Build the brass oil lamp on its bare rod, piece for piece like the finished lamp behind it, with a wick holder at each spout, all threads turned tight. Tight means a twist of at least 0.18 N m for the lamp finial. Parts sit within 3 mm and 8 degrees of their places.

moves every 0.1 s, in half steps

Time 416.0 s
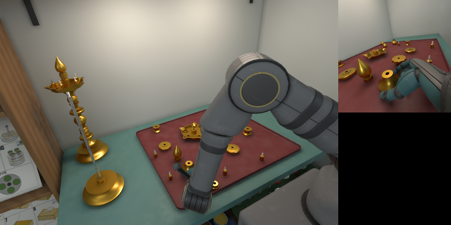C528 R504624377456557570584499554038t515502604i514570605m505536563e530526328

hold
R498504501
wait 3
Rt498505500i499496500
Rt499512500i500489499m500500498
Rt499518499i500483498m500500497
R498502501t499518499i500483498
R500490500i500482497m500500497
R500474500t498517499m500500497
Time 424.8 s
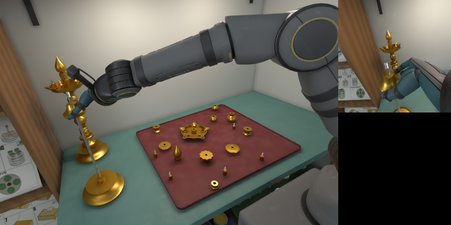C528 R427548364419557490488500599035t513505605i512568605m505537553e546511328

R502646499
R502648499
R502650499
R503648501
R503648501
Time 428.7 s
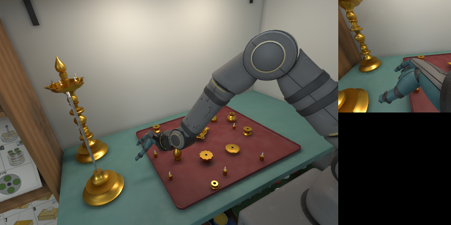C528 R456606387421561490488500599048t513498605i513581605m505537563e544520345

R613514609502500495500
R614510604500500496500e566496553
R619504599500500496500
R608508589500500496500
R593520577
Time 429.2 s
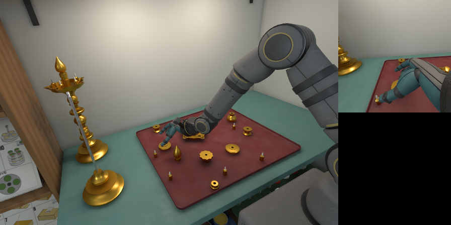C528 R480608408423563491488500599048t513498605i513581605m505537563e557519355

R563536557
R528548535
R505544518
R498532508
hold
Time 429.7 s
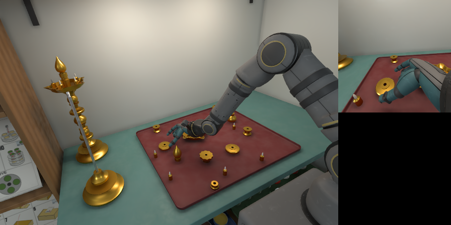C528 R485616414424564490488501599048t513498605i513581605m505537563e560524362

hold
R500500500
hold
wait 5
R488514500501500497500t500501500i500498500
R478530498t500506501i500493501m500500499
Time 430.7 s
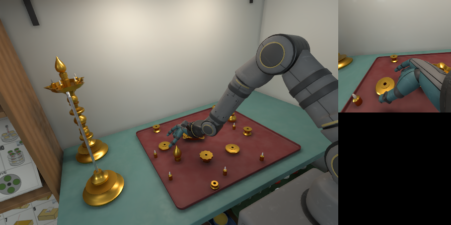C528 R485616414424564491488500599048t513498605i513580605m505537563e559525362

R469540497t500501500i500498500m500499500
R471538498t500507501i500494501m500500499
R480528497t500498499i500503499m500500501
hold
hold
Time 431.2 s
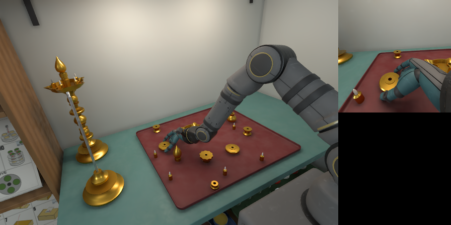C528 R480623413425565491488500599044t513501605i513578605m505537563e555530364

R498500501
Rm500500499
hold
Rt500503500i500496500
Rt499506500i500493500
Ri500493500
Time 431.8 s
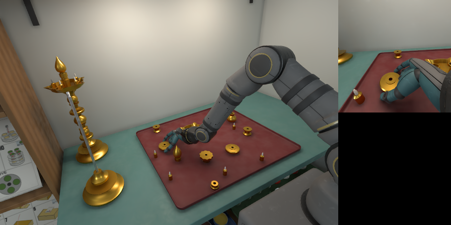C528 R480623413425565491488500599040t513503604i513574605m505537562e554530364

Rt500505500i500493500
Rt500505500i500494500
Rt500501500i500494500m500500501
Ri500499500
Rt500505500i500495500m500500499
Rt501512500i501490499m500500497
Rt501514500i501487499
